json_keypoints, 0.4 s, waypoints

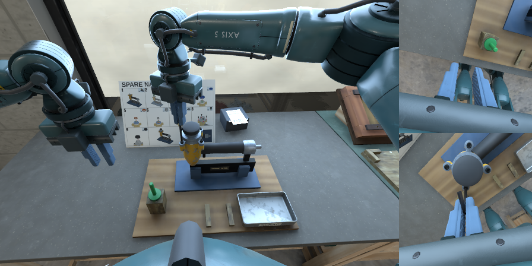R 473 29 316, -1 0 -100, -47 -88 1, 4. L 367 201 290, 1 -1 -100, 0 -100 1, 24. Base. Head -3 42. Camera 112 -4 593, 74 -4 -67, -5 -100 0
{"right": {"points": [473.5, 29.8, 435.7, 478.5, 40.2, 315.7, 467.1, 18.8, 315.8]}, "left": {"points": [365.9, 202.3, 410.2, 366.8, 179.4, 290.4, 366.6, 223.1, 290.0]}, "base": [0.0, 0.0, 0.000], "head": [-0.052, 0.739]}

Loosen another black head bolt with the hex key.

{"right": {"points": [473.0, 26.7, 435.7, 482.1, 29.3, 315.6, 462.1, 25.2, 315.7]}, "left": {"points": [366.1, 202.3, 410.3, 366.9, 179.4, 290.5, 366.7, 223.1, 290.1]}, "base": [-0.2, 0.1, 0.000]}
